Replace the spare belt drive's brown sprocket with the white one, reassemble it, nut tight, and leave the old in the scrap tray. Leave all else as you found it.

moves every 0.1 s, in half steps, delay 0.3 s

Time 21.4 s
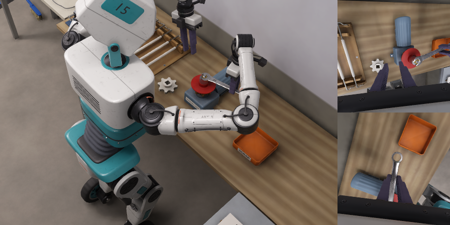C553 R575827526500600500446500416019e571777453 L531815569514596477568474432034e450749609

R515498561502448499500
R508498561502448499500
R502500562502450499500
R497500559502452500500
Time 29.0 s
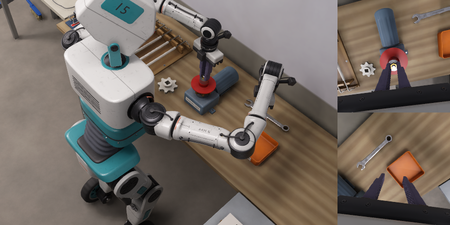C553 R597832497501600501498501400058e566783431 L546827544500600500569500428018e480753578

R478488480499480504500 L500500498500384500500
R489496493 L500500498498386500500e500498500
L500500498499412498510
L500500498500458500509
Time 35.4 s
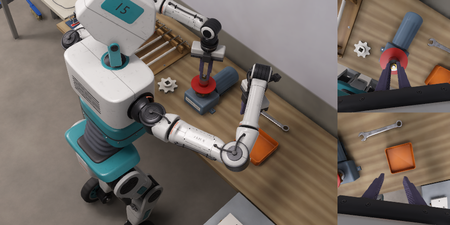C553 R584824487500600500534500406061e560783420 L546827544500600500599500489018e480754579

L500500498498490500500
hold
hold
hold
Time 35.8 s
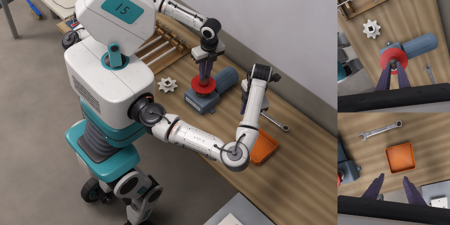C553 R584824487500600500534500406061e560783420 L546827544500600500588500547018e479752577

hold
hold
L500500500500548500500
L500500500502598500500e504514511
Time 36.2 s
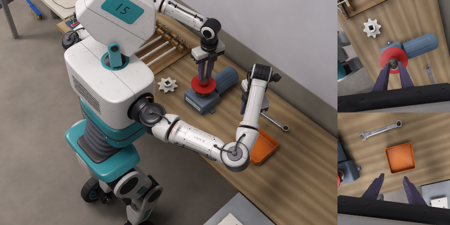C553 R584824487500600500534500406061e560783420 L546827543500600500588500547027e479752577

L501500502502614500500
L500500502500614500500
L500500500500614500500e503518513
L500500500500616500500
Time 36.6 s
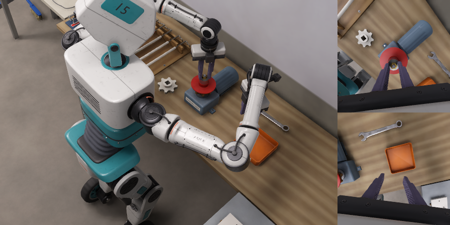C553 R584824487500600500534500406061e560783420 L546827543500600500600500502027e480753578

L500500498500616500500e504516507
L500502500500614502500
L500500502502614500500
L500500500502616500500e503514505
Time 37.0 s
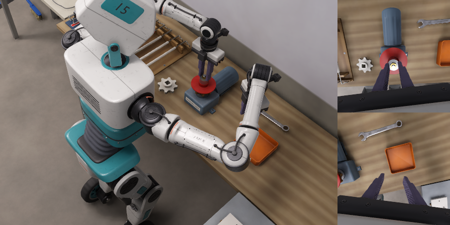C553 R584824487500600500534500406061e560783420 L546827543500600500566500425027e481758581

L500500500500616500500
L500500500500614500500e503512505
L500500502500614500500
L500500500502616500500
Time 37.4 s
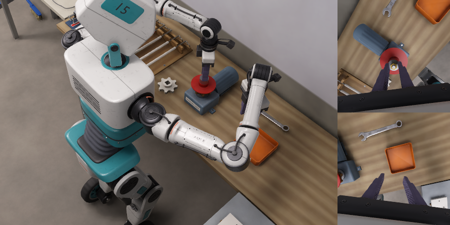C553 R584824487500600500534500406061e560783420 L546826544500600500485500401027e482762583

L500500500500616500500e506514501
L500500498500614500500
L500500500500614500500e502506500
L500500500500616500500
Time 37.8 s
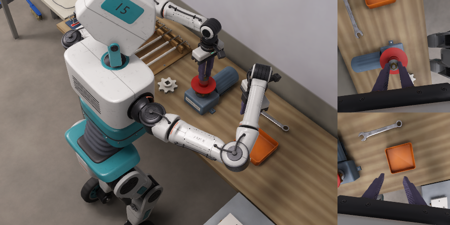C553 R584824487500600500534500406061e560783420 L546826544500600500415500448027e483765584

L500500500500614500500
L500502500500614500500e501510502
L500500500500616500500
L500500500500616500500
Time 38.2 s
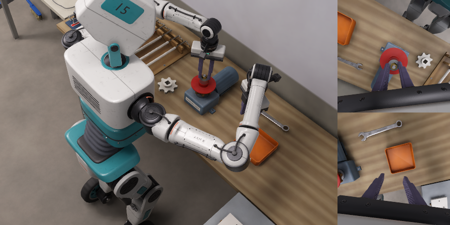C553 R584824487500600500534500406061e560783420 L546826544500600500405500532027e483767584

L500500500500614500500e502508500
L500500500500606500473
L500500500500566498500
L500500500500524500500
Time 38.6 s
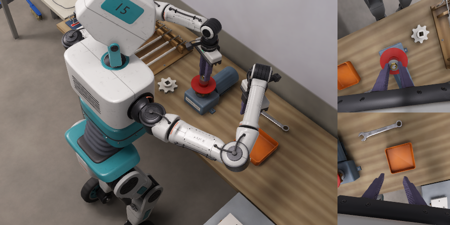C553 R584824487500600500534500406061e560783420 L546827543500600500463500593027e484770584

L500500500500504500500
L500500500500492500500
L500500500500452500500
L500500500500412500500e499488498
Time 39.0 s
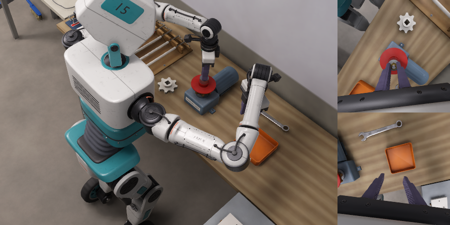C553 R584824487500600500534500406061e560783420 L546827544500600500503500600018e484771584

L500500500500394500500
L500500500500390500500
L500500500500388500500e499488498
L500500500500388498500
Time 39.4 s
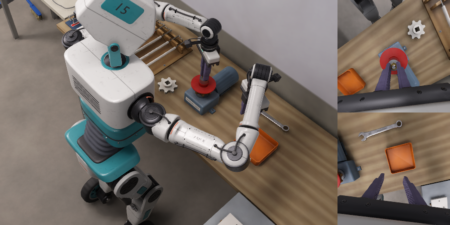C553 R584824487500600500534500406061e560783420 L546827544500600500460500592018e484770584

L500500500500390498500
L500500500500390500500e499488496
L500500500500390500500
L500500500500390500500
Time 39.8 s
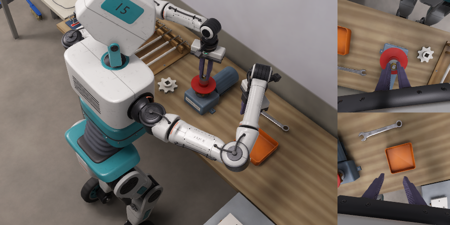C553 R584824487500600500534500406061e560783420 L546826544500600500405500531018e483768584

L500500500500390500500e497486495
L500500500500388500500
L500500500500388500500e497484495
L500500500500390500500
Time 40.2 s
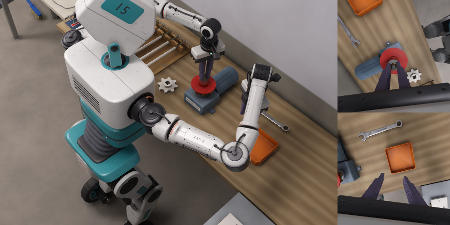C553 R584824487500600500534500406061e560783420 L546826544500600500413500450018e483766584

L500500500500390500500
L500500500500390500500e493482494
L500500500500390498500
L500500500500388498500
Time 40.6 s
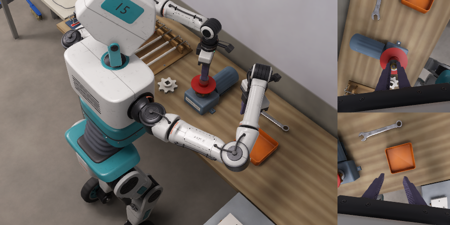C553 R584824487500600500534500406061e560783420 L546826544500600500479500402018e482763583

L500500498498388500500e496482493
L500500498498390500500
L500500498500390500500
L500500498500390500500e494482488
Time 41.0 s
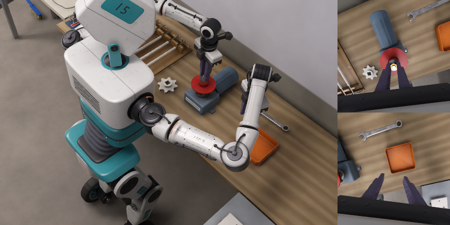C553 R584824487500600500534500406061e560783420 L546826544500600500559500420018e481759582

L500500498500390498500
L500500498500398498510
L500500498500436500509
L500500498500478500500
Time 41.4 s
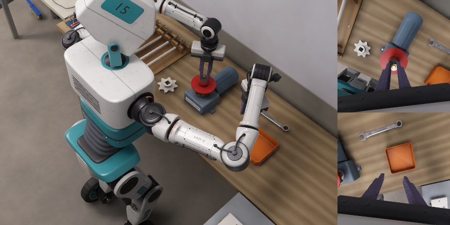C553 R584824487500600500534500406061e560783420 L546826544500600500600500490018e480755579

hold
L501498502500508498500e496494501
L500498502498548500500e499502506
L500500502500592500500
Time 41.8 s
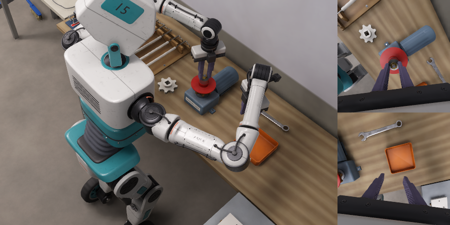C553 R584824487500600500534500406061e560783420 L546826543500600501596500529027e480754578

L500502502500612500500
L500500500500614500500e506518510
L500500500502614500500
L500500498502616500500
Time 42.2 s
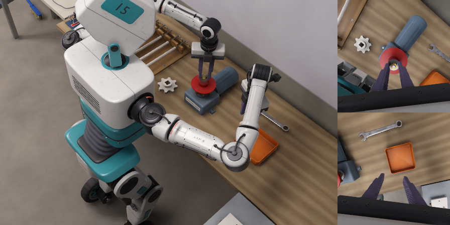C553 R584824487500600500534500406061e560783420 L546826544500600500598500483027e480755579

L500500500500616502500e505516505
L500500500500614502500
L500500500500614500500
L500502500500614500500e503514507
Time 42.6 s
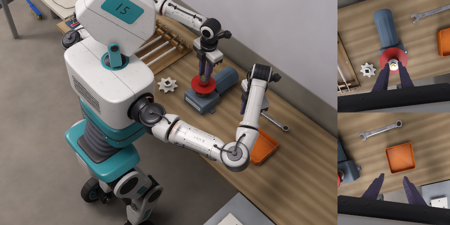C553 R584824487500600500534500406061e560783420 L546826543500600500550500413027e481759581

L500502502500616500500
L500500500500616500500
L500500500500614500500e503512503
L500500500502614500500
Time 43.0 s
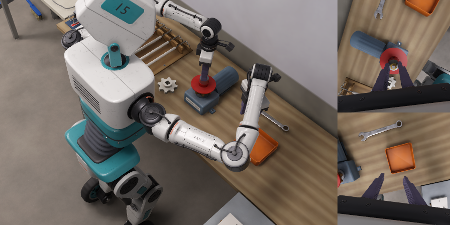C553 R584824487500600500534500406061e560783420 L546826544500600500466500406027e482763583

L500500500500616500500
L500500500500616500500e501510502
L502500500500614500500
L500500500500614500500
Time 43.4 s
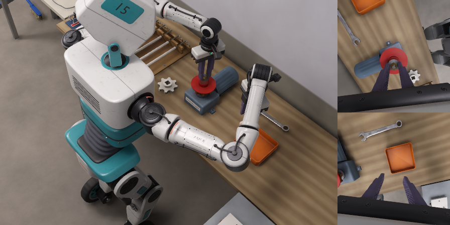C553 R584824487500600500534500406061e560783420 L546826543500600500406500466027e483766584

L500500500500616500500e501508502
L500500500500616500500
L500500500500614500500
L500500500500614500500e502506500
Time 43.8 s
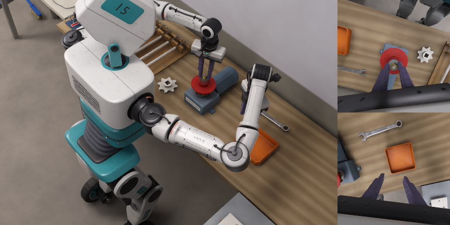C553 R584824487500600500534500406061e560783420 L546826544500600500413500550027e484769584

L500500500500616500500
L500500500500608500473
L500500500500566500500
L500500500500522500500
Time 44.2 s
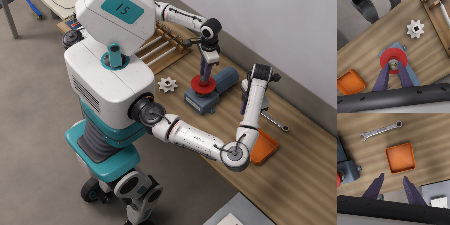C553 R584824487500600500534500406061e560783420 L546826544500600500482500598027e484770584

hold
L500500500500500500500
hold
hold
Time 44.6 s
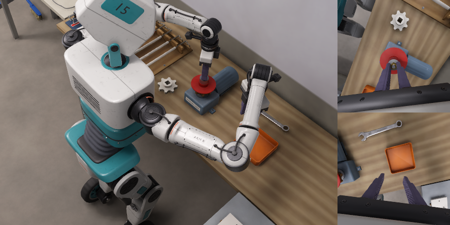C553 R584824487500600500534500406061e560783420 L546826544500600500523500597018e484772584

L500500500500454500500e498490500
L500500500500406500500
L500500500500390500500
L500500500500390500500e496490501
L500500500500390498500
L500500500500390498500
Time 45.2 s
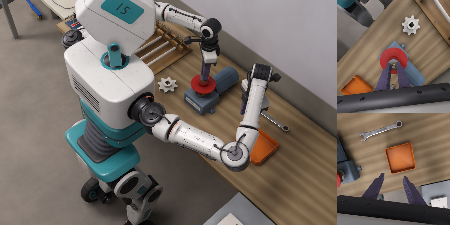C553 R584824487500600500534500406061e560783420 L546826544500600500478500598018e484771584

L500500498500390500500e497488497
L500500498500388500500
L500500498500388500500
L500500498500390500500e494488499
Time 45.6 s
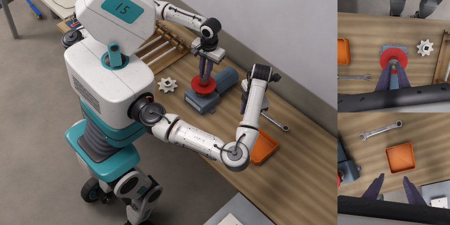C553 R584824487500600500534500406061e560783420 L546826544500600500413500549018e484769584

L500500498500390498500
L500500498500390500500
L500500498498390500500e497486497
L500500498500390498500
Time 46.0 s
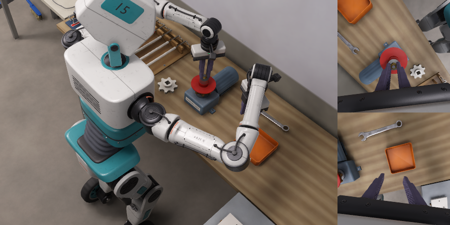C553 R584824487500600500534500406061e560783420 L546826544500600500405500468018e483766584

L500500498500390498500
L502500499500388500500e495484495
L502500499498388500500
L502500499500390498500
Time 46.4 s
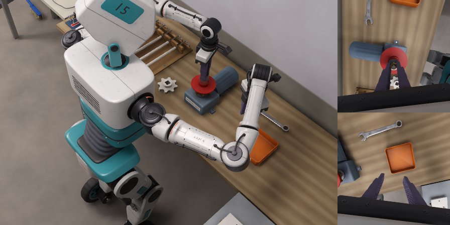C553 R584824487500600500534500406061e560783420 L546826544500600501460501408018e482763583

L502500500500390498500e495482495
L502500500499390498500
L502500500500390500500e494482490
L502500500500388500500
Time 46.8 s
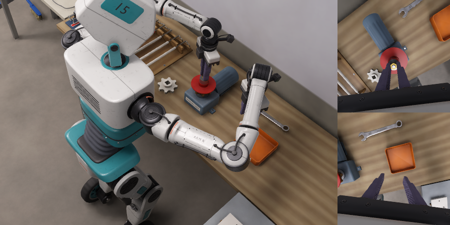C553 R584824487500600500534500406061e560783420 L546826544500600501542501409018e482761582

L500500500500388498500
L500500500500398498500e494480492
L500500500500436500500
hold
